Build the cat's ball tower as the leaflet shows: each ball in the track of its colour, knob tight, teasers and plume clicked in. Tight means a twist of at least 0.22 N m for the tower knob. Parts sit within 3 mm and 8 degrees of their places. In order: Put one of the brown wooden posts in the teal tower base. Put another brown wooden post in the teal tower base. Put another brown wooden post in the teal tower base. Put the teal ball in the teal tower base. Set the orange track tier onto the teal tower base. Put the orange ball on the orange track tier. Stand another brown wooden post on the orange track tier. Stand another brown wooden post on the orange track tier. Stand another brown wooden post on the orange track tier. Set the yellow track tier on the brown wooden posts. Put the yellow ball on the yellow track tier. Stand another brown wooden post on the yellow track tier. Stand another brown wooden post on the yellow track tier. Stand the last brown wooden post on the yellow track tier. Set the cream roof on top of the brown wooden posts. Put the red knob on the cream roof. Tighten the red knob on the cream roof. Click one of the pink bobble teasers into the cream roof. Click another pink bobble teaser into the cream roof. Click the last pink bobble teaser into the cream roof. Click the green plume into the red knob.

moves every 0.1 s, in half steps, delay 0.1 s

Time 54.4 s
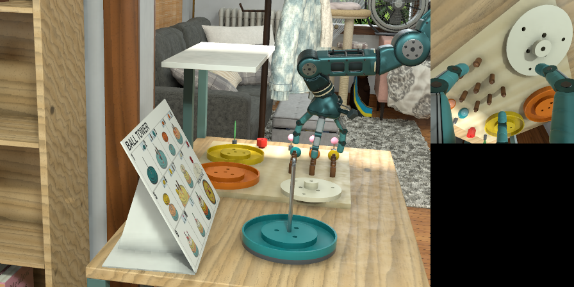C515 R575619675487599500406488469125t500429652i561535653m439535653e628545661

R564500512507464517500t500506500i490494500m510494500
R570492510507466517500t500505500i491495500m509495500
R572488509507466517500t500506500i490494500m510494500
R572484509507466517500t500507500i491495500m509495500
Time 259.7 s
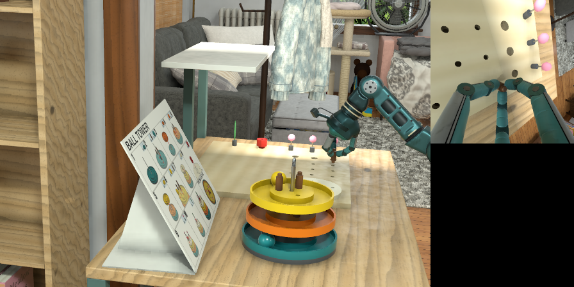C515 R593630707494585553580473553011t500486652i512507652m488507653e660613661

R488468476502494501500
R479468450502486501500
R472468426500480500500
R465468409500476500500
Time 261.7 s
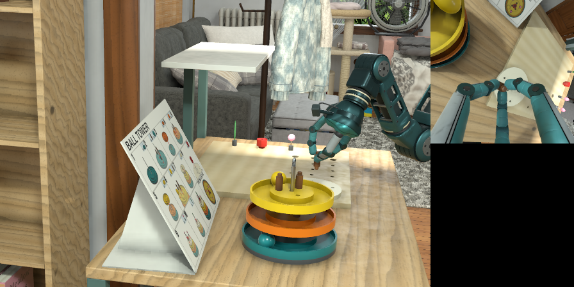C515 R564605612458585531516474595011t500486652i512507652m488507653e631601634

R479476391498474499500
R478478393498474499500
R475480394499474502500
R473482397499474502500
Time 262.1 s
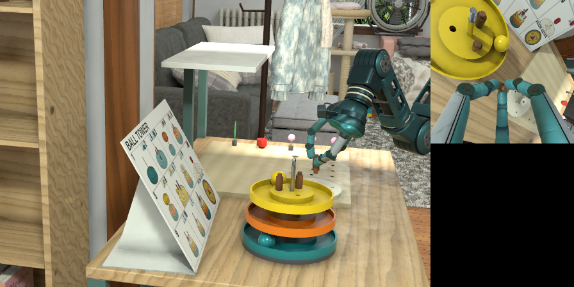C515 R560601589454586523498474596011t500486652i512507652m488507653e625594623

R471488405499474502500
R468492415499476502500
R464502431501478503500
R460510447501482503500
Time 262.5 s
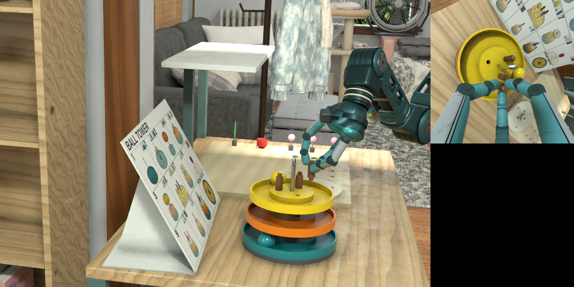C515 R554598570450585515482473595011t500486652i512507652m488507653e621585614

R466518466500486500500
R474518481500490500500
R484512496
hold
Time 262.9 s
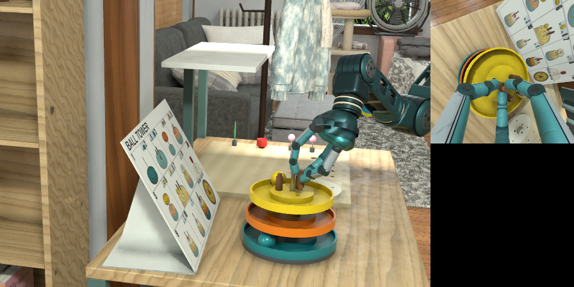C515 R547602563448585511474471592011t500486652i512507652m488507653e618579611

R499500502
hold
Ri490493494
R500504500i490493494
R498508499499500502500i490493494
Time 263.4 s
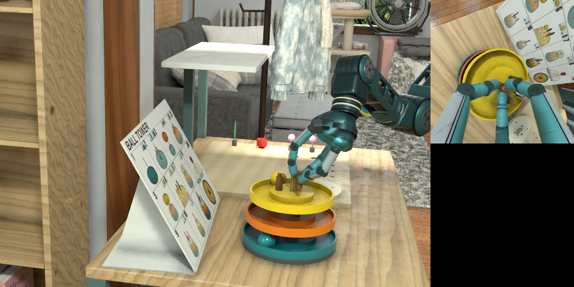C515 R547602563448585511473472592011t500486652i512507652m488507653e617579611

R498508499i490493494
R500506500i490493494
Ri491493494
R500502500i491493494
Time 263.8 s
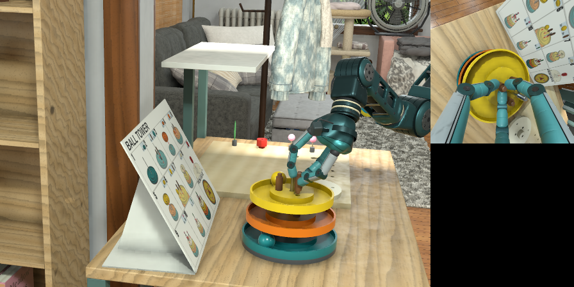C515 R547603563447584511474472592011t500486652i512507652m488507653e618580611

Ri491493495
Ri491493495
Ri491493495
R501504503i490493495
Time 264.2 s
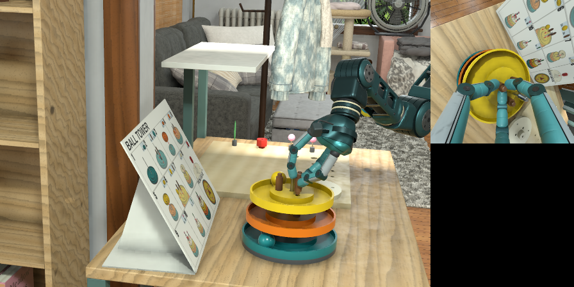C515 R547604563447584511474472592011t500486652i512507652m488507652e618580611

R501508503i490493495
R502510501i490493495
R500510500i491493494
R500510500i491493494
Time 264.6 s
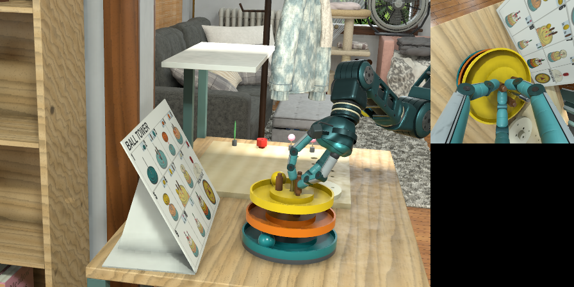C515 R547605563447584511474472592011t500486652i512507652m488507652e618580612

R500508500i491493494
Ri491493495
Ri491493495
Ri491493495
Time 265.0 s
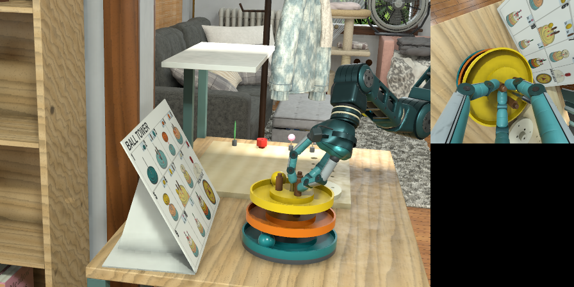C515 R547606563447584511474472592011t500486652i512507652m488507652e618581612

Ri491492495
Ri491492495
Ri491492495
Rt500504498i495496497m506496497
Rt500501500i499500500m501500500
Rt500499500i501500500m499500500
Rt500498500i501501500m499501500
Rt500498499i502501499m498501499
Rt500498500
Ri502501500m498501500
Rm498501500
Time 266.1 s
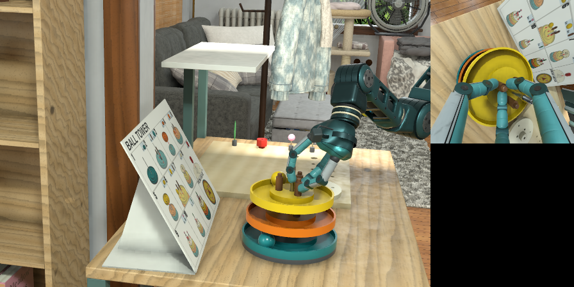C515 R547607563447584511474472592017t500483652i515508652m486508652e619581612

Rm498501500
hold
Rt500499500
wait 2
R500492500t500497500i503502500m498501500
R500484500
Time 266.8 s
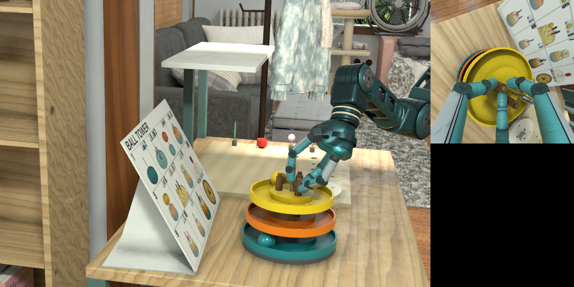C515 R547606563447584511474472592021t500481652i516509652m484509652e619581612

R500472500i502501500m498501500
R501464503
R500452509496502498500
R501444519491508495500
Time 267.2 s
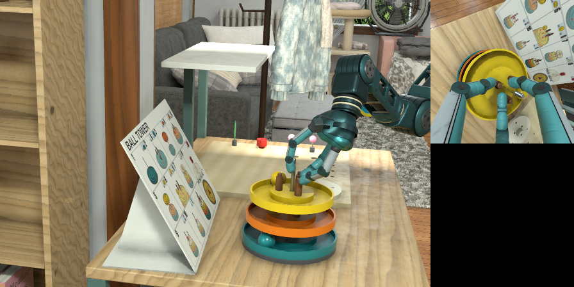C515 R547600563447584510474472592026t500478652i518511652m482510652e617579611

R507452542489514492500
R513470564489516487500t500499500i501501500m499501500
R517498579491518484500
R517518586494520481500t500497500i503502500m497502500
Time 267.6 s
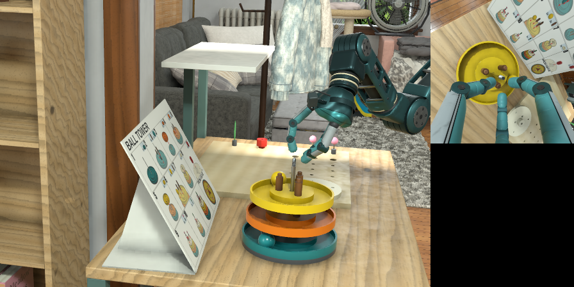C515 R549592573454588508481481596027t500478652i519511652m481511652e614579614

R518534594494520481500t500497500m497502500
R519540596494520481500t500497500i503502500
R520544599493520483500t500496500i504502500m496502500
R520542599493520483500
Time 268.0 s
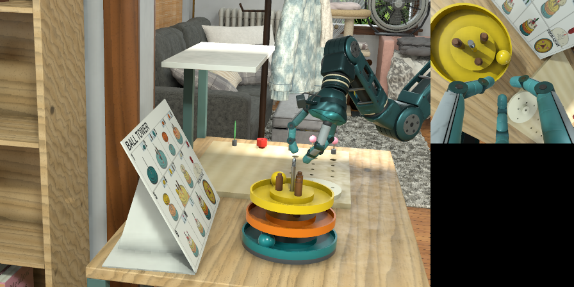C515 R553599592467594509493487599033t500475652i522513652m478512652e614586625

R520544599493520483500t500495500i504502500m496503500
R520544599495520484500t500497500
R520544599494522486500t500495500i504502500m496503500
R521544597494522486500t500497500
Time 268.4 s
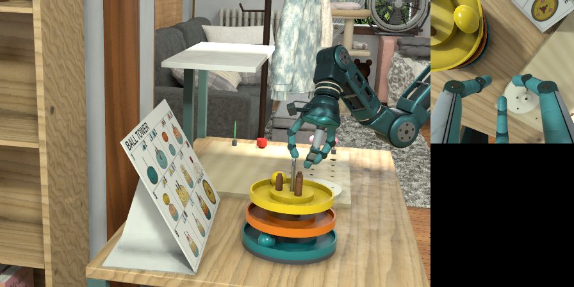C515 R558608613479597509506492600043t500470652i526515652m474515652e617594638

R523546596492522485500t500496500i504502500m496502500
R526546596492520485500t500498500
R524546590493520487500
R524544583495520488500
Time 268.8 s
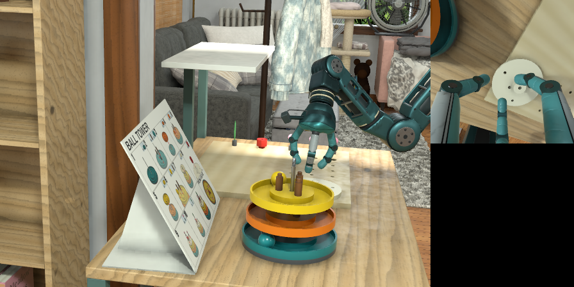C515 R563618633491599505520497598051t500466652i529517652m470517652e623600650

R520542569495518488500
R516538554494514490500
R511532535495510493500
R507526522497508494500
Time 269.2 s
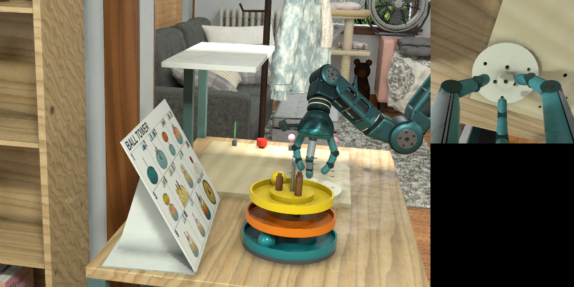C515 R567626646498600501531500595052t500466652i530517652m470517652e628603658

R504514509
hold
R500500500
hold
hold
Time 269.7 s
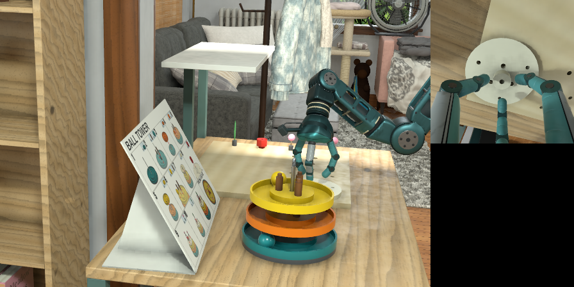C515 R567629648500600500534500594052t500466652i530517652m470517652e630604659

hold
R498512499
R496522498
R498526499
R498524499t500502500i498499500m502499500
R500520500499502502500t500504500i496498500m504498500
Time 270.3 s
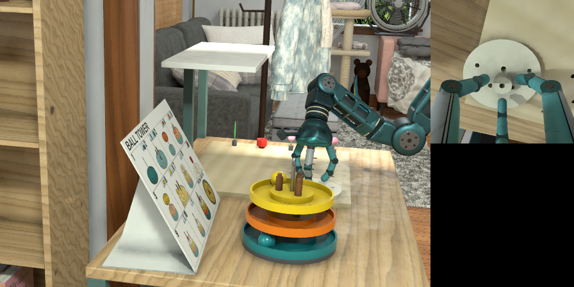C515 R567632647501600500534500594052t500466652i530517652m470517652e631604659

R500514500t500504500
Rt500504500i496498500m504498500
Rt500504500i496498500m504498500
Rt500504500i496498500m504498500
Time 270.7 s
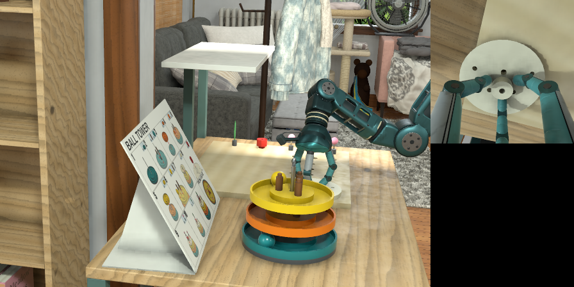C515 R567635647500600500535500594044t500470652i526515652m474515652e633605659

Rt500504500i496498500m504498500
Rt500504500i496498500m504498500
Rt500504500i496498500m501499500
Rt500499500i499500500
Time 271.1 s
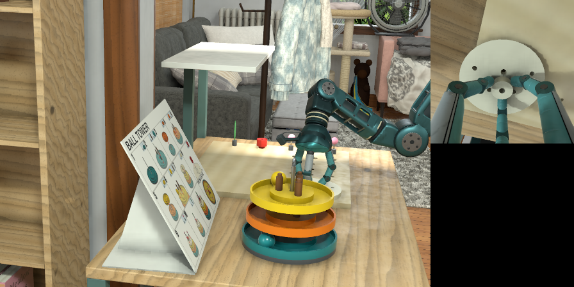C515 R567635647500600500534500594034t500475652i522513653m477513653e633605659

Rt500505498i492496497m508495497
Rt500512495i485491492m516491492
Rt500517493i480488489m521488489
R500496500
R500488500t500515493m519489490
R500476500
R500464500
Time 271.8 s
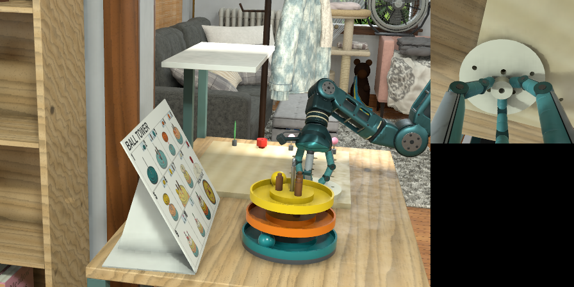C515 R567634647500600500534500594030t500476652i520511652m479512652e632605659

R496452491
R490444476501504498500
R485438456501506498500
R478432436501506498500
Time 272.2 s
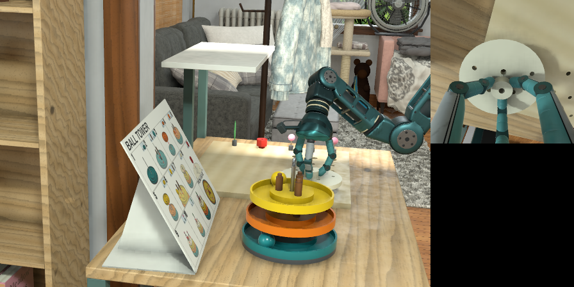C515 R566625645500600500535500594030t500476652i520511652m479512652e628603658

R473428422500506500500
R473430415500508500500
R475432412500508500500
R474432409499508502500
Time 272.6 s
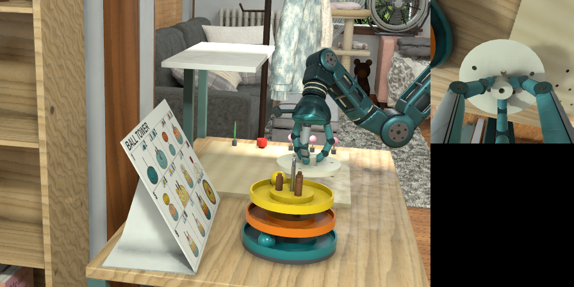C515 R561612631501600501540499592030t500476652i520511652m479512652e618596651

R474434409499510502500
R473434411500510500500
R473436411500510500500
R472438408497508501500
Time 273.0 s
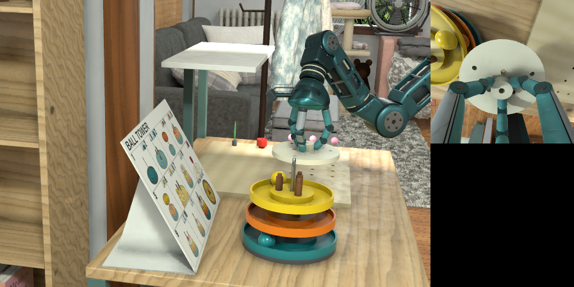C515 R556598612501600501546499589030t500476652i520511652m479512652e609586639

R474446409497508501500
R475454412499508502500
R476466413499508502500
R476474410499506502500
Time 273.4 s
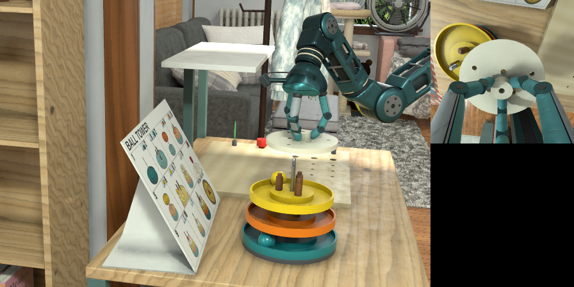C515 R550587593501600500551499586030t500476652i520511652m479512652e603574627

R476486413499506502500i482489490m518488490
R479498425i482489490m518488490
R483510443499502502500i482489490m518488490
R488516464499502502500i482489490m518488490
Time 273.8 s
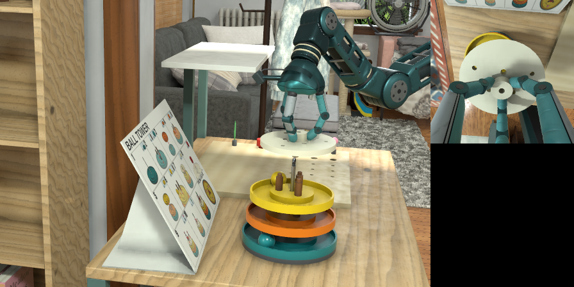C515 R546584575501600500555499584030t500476652i520511652m479512652e602563617

R492516480i482489490m518488490
Ri482489490m518488490
Ri483489490m518488490
Ri483489490m518488490
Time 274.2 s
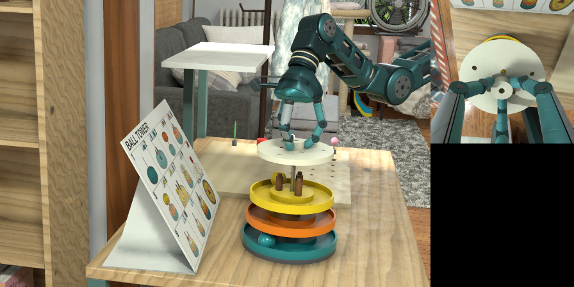C515 R544587570501600500556500583030t500476652i520511652m479512652e603561614

Ri483489491m518488491
R500502500i483489491m518488491
R500506500499502502500i483489491m518488491
R500510500i483488491m518488491
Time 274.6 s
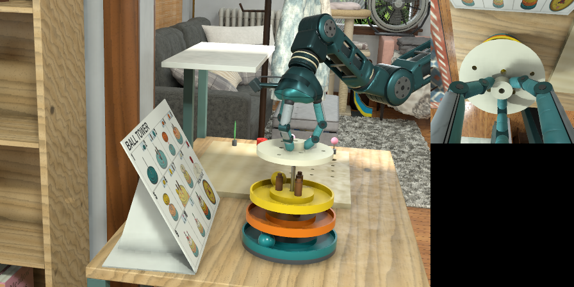C515 R544587570500600500556500583030t500476652i520511651m479512652e603562615

R502508501i483488491m518488491
R500506500i483488491m517488490
R500508500i483488490m517488490
R500512500i483488490m517488490
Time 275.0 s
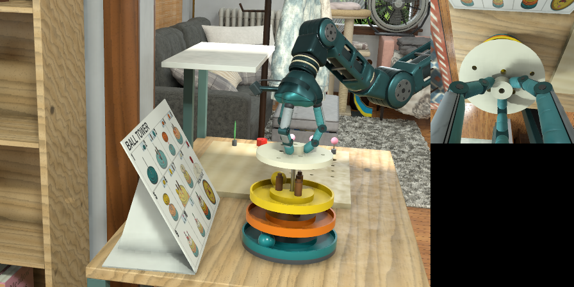C515 R544589570499600499556501583030t500476652i520511652m479512652e603563615

R502514501t500516493i483488491m517488491
R502512501i483488491m517488491
Ri483488491m517487491
Ri483488491m517487491
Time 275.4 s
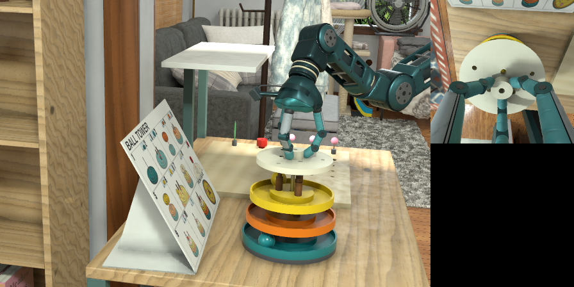C515 R544592570500600499556501583030t500476652i520511652m479512652e604565615

Ri483488491m517487491
Ri483488491m517487491
R499500502i483488491m517487491
R499502502498498499500i483488491m517487491
Ri483488491m517487491
R500504500i483488491m517487491
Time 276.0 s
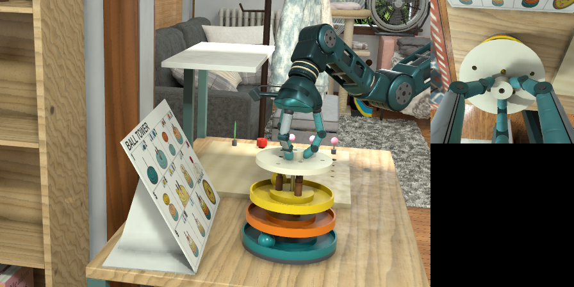C515 R544592570500600499556501583030t500476652i520511652m479512652e604565615

R500506500i483488491m517487490
R500510500i483488491m517487490
R500508500i483488491m517487491
Ri483488491m517487491
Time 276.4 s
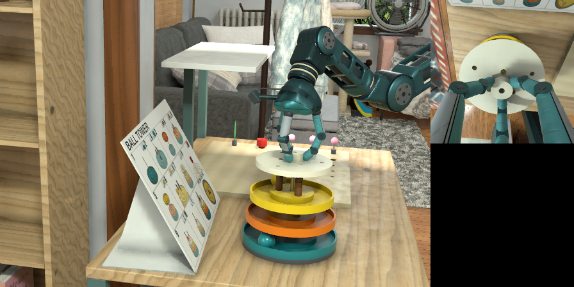C515 R544593570500600499556501583030t500476652i520511652m479512652e604566616

Ri483488491m517487491
Ri483488491m517487491
Ri483488491m517487491
R502502501i483488491m517487490
R502508501i483488491m517487490
R502512501i483488491m517487491
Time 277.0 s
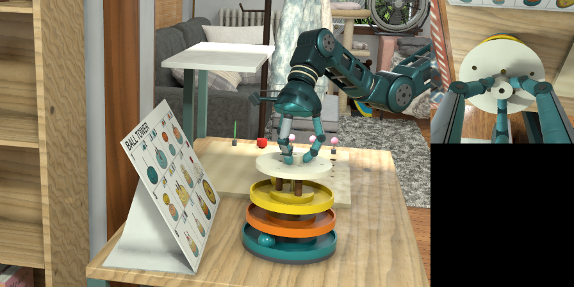C515 R544594570500600499556501583030t500476652i520511652m479512652e604566616

R502514501i483487491m517487491
R502512501i483487491m517487491
Ri483487491m517486491
R500500500i484487491m517486491
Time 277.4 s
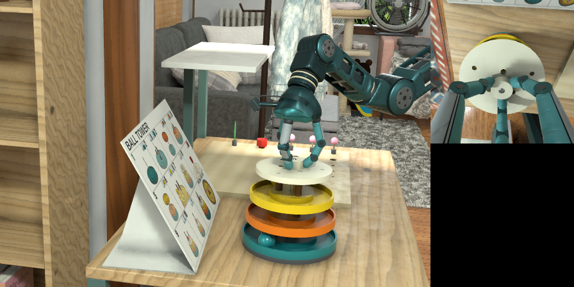C515 R544597570500600499556501583030t500476652i520511652m479512652e605568616

Ri484487491m517486491
Ri484487491m517486490
Ri484487491m517486490
R500500500i484487491m517486490
R498504499i484487491m517486490
R500508500i484487491m517486490
R500508500i484487491m517486490
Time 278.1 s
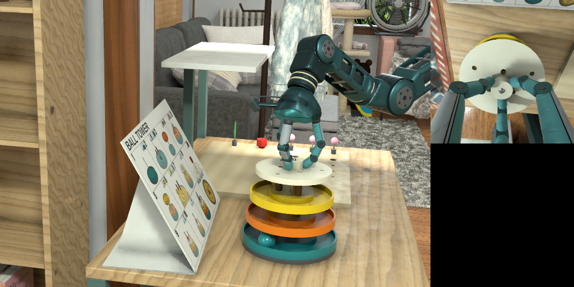C515 R544598570500600499556501583030t500476652i520511652m479512652e605568616

R500506500i484487491m517486490
R500506500i484487491m517486490
R500506500i484487491m517486490
R502504501i484487491m517486490
